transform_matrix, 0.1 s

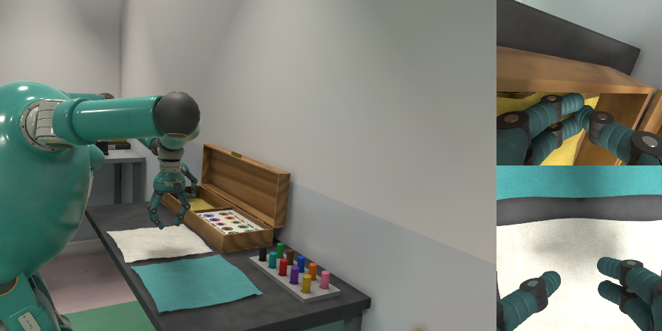R 325 -220 94, 0 1 -100, -100 1 0, 32, tips 0 -25 146, 12 24 147, -12 24 147. L 584 236 35, 57 -1 -82, 80 24 55, 0, tips 0 5 144, 12 -4 146, -12 -4 146. Base. Camera -88 -1377 508, 49 85 -19, 87 -48 6
right matrix: -0.014 -1.000 -0.004 0.325 -1.000 0.014 0.009 -0.220 -0.009 0.004 -1.000 0.094; gripper: 0.032; thumb: 0.000 -0.025 0.146; index: 0.012 0.024 0.147; middle: -0.012 0.024 0.147
left matrix: -0.192 0.798 0.571 0.584 0.970 0.241 -0.011 0.236 -0.146 0.552 -0.821 0.035; gripper: 0.000; thumb: 0.000 0.005 0.144; index: 0.012 -0.004 0.146; middle: -0.012 -0.004 0.146
base: 0.000 0.000 0.000

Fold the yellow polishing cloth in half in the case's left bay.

left matrix: -0.189 0.798 0.572 0.584 0.971 0.239 -0.012 0.235 -0.147 0.553 -0.820 0.033; thumb: 0.000 0.004 0.143; index: 0.012 -0.003 0.145; middle: -0.012 -0.003 0.145
